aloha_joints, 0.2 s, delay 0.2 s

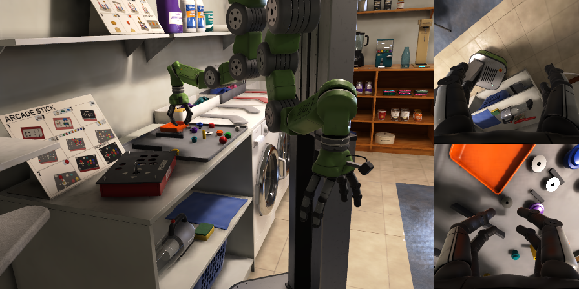R joints 63 2 59 37 138 122 -110, 300 -624 67, 0 0 -100, -100 -9 0, 36, tips 18 -26 146, 18 26 147, -18 26 146, -18 -26 147. L joints 89 -41 49 106 118 150 -128, 85 438 76, 0 0 -100, 92 39 0, 126, tips 18 74 147, 18 -74 147, -18 -74 147, -18 74 147. Torso joints 799. Base. Camera 498 1123 477, -20 -93 -29, -97 23 -5
[1.551, -0.724, 0.860, 1.847, 2.058, 2.623, -2.238, 1.00, 0.018, 0.074, 0.147, 0.018, -0.074, 0.147, -0.018, -0.074, 0.147, -0.018, 0.074, 0.147, 1.097, 0.040, 1.036, 0.642, 2.411, 2.128, -1.916, 0.29, 0.018, -0.026, 0.146, 0.018, 0.026, 0.147, -0.018, 0.026, 0.146, -0.018, -0.026, 0.147, 0.799, 0.000, 0.000, 0.000]

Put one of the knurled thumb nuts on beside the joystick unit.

[1.551, -0.724, 0.861, 1.847, 2.058, 2.623, -2.238, 1.00, 0.018, 0.074, 0.147, 0.018, -0.074, 0.147, -0.018, -0.074, 0.147, -0.018, 0.074, 0.147, 1.100, 0.054, 1.005, 0.640, 2.427, 2.100, -1.904, 0.29, 0.018, -0.026, 0.146, 0.018, 0.026, 0.147, -0.018, 0.026, 0.146, -0.018, -0.026, 0.146, 0.799, 0.000, 0.000, 0.000]
